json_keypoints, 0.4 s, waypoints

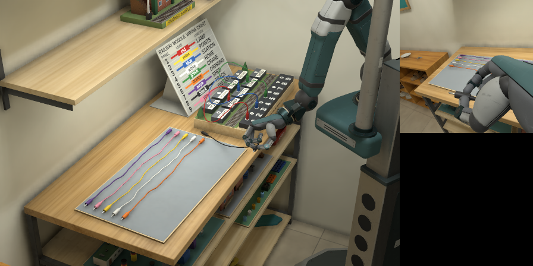R 102 472 1017, -44 63 -64, 82 57 0, 1, tips 18 35 106, 18 56 109, 6 45 62. Base. Camera -1200 1541 2102, 71 -47 -52, -55 -84 0
{"arm": {"points": [154.8, 397.1, 1094.5, 93.8, 466.5, 1017.2, 110.9, 478.5, 1017.3], "thumb": [17.6, 34.7, 106.0], "index": [18.4, 56.0, 108.6], "middle": [6.4, 45.0, 62.4]}, "base": [0.0, 0.0, 0.000]}

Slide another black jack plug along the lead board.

{"arm": {"points": [143.1, 400.0, 1148.0, 80.1, 467.7, 1070.8, 96.2, 479.6, 1070.8], "thumb": [17.6, 37.7, 105.0], "index": [19.4, 52.0, 105.6], "middle": [6.4, 45.0, 63.4]}}
